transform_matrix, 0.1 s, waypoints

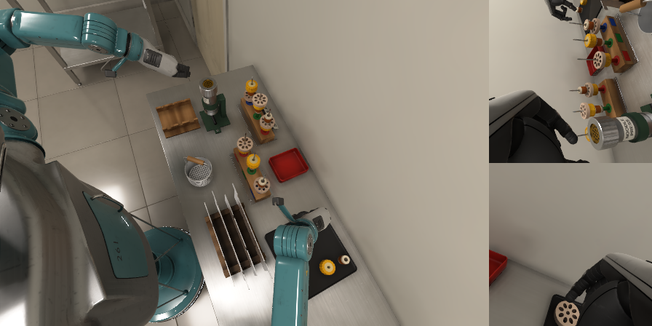R 577 -188 126, 10 29 -95, 95 -32 0, 25, tips 15 19 124, 16 75 125, 6 43 74. L 474 349 272, 58 32 -74, -50 87 -1, 14, tips 15 -26 125, 16 -67 126, 6 -44 74. Base. Camera 317 -204 822, 26 32 -91, 84 -53 5
right matrix: 0.304 0.948 0.097 0.577 0.901 -0.319 0.295 -0.188 0.310 -0.003 -0.951 0.126; gripper: 0.025; thumb: 0.015 0.019 0.124; index: 0.016 0.075 0.125; middle: 0.006 0.043 0.074
left matrix: -0.641 -0.497 0.585 0.474 -0.379 0.868 0.322 0.349 -0.668 -0.015 -0.744 0.272; gripper: 0.014; thumb: 0.015 -0.026 0.125; index: 0.016 -0.067 0.126; middle: 0.006 -0.044 0.074
base: 0.000 0.000 0.000

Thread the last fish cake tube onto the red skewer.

right matrix: 0.476 0.865 0.161 0.598 0.822 -0.502 0.267 -0.262 0.311 0.005 -0.950 0.103; index: 0.016 0.075 0.126
left matrix: -0.644 -0.498 0.581 0.475 -0.369 0.867 0.334 0.349 -0.670 0.001 -0.742 0.272
